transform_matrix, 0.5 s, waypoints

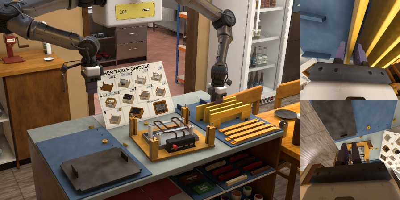R 342 -339 334, 1 -1 -100, -99 10 -1, 13. L 254 393 85, -1 0 -100, 100 0 -1, 27. Base. Camera 1614 -820 846, -80 47 -38, 51 86 0
right matrix: -0.103 -0.995 0.005 0.342 -0.995 0.103 -0.007 -0.339 0.007 -0.006 -1.000 0.334; gripper: 0.013
left matrix: 0.003 1.000 -0.006 0.254 1.000 -0.003 0.000 0.393 0.000 -0.006 -1.000 0.085; gripper: 0.027
base: 0.000 0.000 0.000

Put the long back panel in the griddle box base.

left matrix: -0.006 1.000 -0.005 0.254 1.000 0.006 0.001 0.393 0.001 -0.005 -1.000 0.082; gripper: 0.000
